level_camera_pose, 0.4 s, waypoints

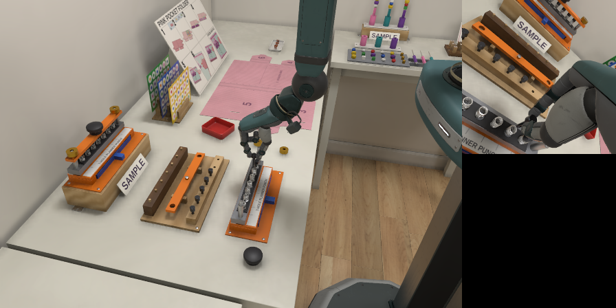R 56 574 759, 0 100 0, -94 0 35, 2, tips 15 33 124, 16 55 126, 6 45 63. Base. Camera 1486, 0 60 80, 100 0 0
R514644440500600500406500535002t500500500i500500500m500500500 B500500500

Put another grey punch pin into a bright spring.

R515649440500600500406500535000t501510497i502488496
